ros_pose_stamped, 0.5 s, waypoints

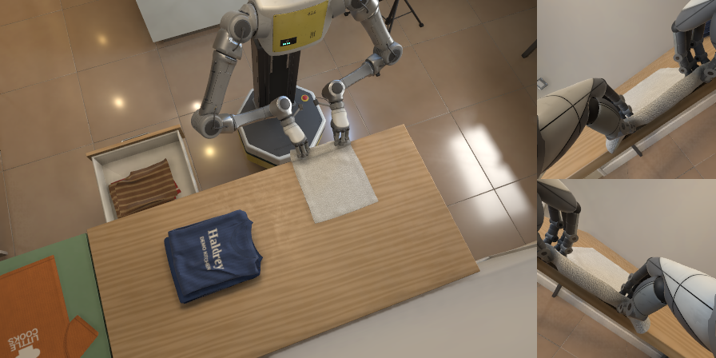R 483 -85 836, 48 9 -87, 87 9 49, 6, tips 16 35 135, 26 58 135, 7 57 136, -12 53 132. L 483 78 834, 48 -9 -87, -87 9 -49, 5, tips 16 -37 135, 25 -57 135, 6 -60 135, -12 -53 131. Base. Camera 1081 -469 2459, -31 11 -94, 33 94 0
right_pose: {position: {x: 0.4833, y: -0.0845, z: 0.8356}, orientation: {x: 0.644, y: 0.721, z: 0.202, w: 0.155}}
right_gripper: {position: 0.0065}
right_thumb: {thumb_x: 0.0158, thumb_y: 0.0347, thumb_z: 0.1351}
right_index: {index_x: 0.0256, index_y: 0.0581, index_z: 0.1352}
right_middle: {middle_x: 0.0066, middle_y: 0.0566, middle_z: 0.1358}
right_ring: {ring_x: -0.0116, ring_y: 0.0533, ring_z: 0.1316}
left_pose: {position: {x: 0.4832, y: 0.0775, z: 0.8344}, orientation: {x: -0.646, y: 0.720, z: -0.199, w: 0.156}}
left_gripper: {position: 0.0051}
left_thumb: {thumb_x: 0.0162, thumb_y: -0.0370, thumb_z: 0.1354}
left_index: {index_x: 0.0250, index_y: -0.0567, index_z: 0.1350}
left_middle: {middle_x: 0.0062, middle_y: -0.0599, middle_z: 0.1353}
left_ring: {ring_x: -0.0118, ring_y: -0.0532, ring_z: 0.1309}
base: {forward: 0.0000, left: 0.0000, turn_left: 0.000}

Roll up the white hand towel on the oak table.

right_pose: {position: {x: 0.4881, y: -0.0842, z: 0.8454}, orientation: {x: 0.666, y: 0.737, z: 0.104, w: 0.045}}
right_gripper: {position: 0.0000}
right_thumb: {thumb_x: 0.0189, thumb_y: 0.0617, thumb_z: 0.1261}
right_index: {index_x: 0.0229, index_y: 0.0466, index_z: 0.1305}
right_middle: {middle_x: 0.0060, middle_y: 0.0490, middle_z: 0.1321}
right_ring: {ring_x: -0.0114, ring_y: 0.0518, ring_z: 0.1311}
left_pose: {position: {x: 0.4877, y: 0.0768, z: 0.8440}, orientation: {x: -0.671, y: 0.733, z: -0.101, w: 0.046}}
left_gripper: {position: 0.0000}
left_thumb: {thumb_x: 0.0190, thumb_y: -0.0627, thumb_z: 0.1254}
left_index: {index_x: 0.0228, index_y: -0.0461, index_z: 0.1307}
left_middle: {middle_x: 0.0059, middle_y: -0.0526, middle_z: 0.1319}
left_ring: {ring_x: -0.0116, ring_y: -0.0514, ring_z: 0.1301}
base: {forward: 0.0001, left: -0.0001, turn_left: 0.000}
